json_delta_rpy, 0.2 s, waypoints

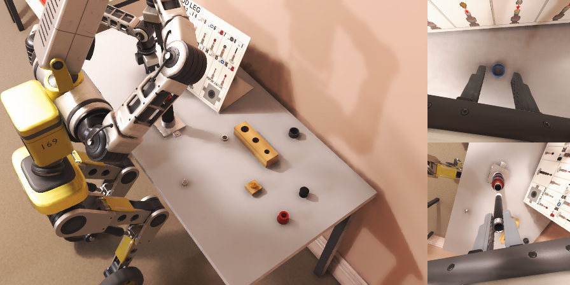R 341 -13 390, 0 -1 -100, 79 61 0, 15. L 396 236 29, 0 1 -100, -14 -99 -1, 42. Base. Camera -117 -929 1186, 35 51 -78, 82 -57 0

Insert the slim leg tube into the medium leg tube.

{"right": {"position": {"x": -7.2, "y": 12.3, "z": -17.0}, "rotation": {"roll": 0.3, "pitch": 0.0, "yaw": 0.1}, "grip": 0.00}, "left": {"position": {"x": 0.2, "y": -0.1, "z": 0.4}}}
